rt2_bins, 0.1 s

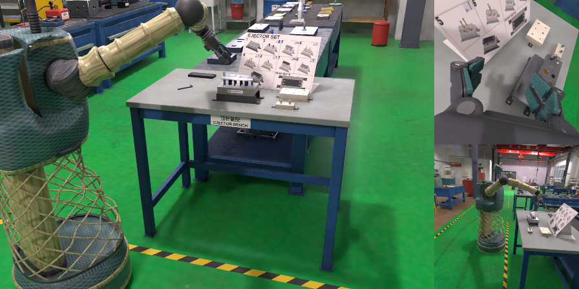R 906 -227 178, 46 -46 -76, -70 -71 0, 90. Base. Camera -620 -1765 706, 62 66 -42, 72 -69 -3

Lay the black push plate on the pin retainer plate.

0 135 149 124 127 128 121 48 128 128 128
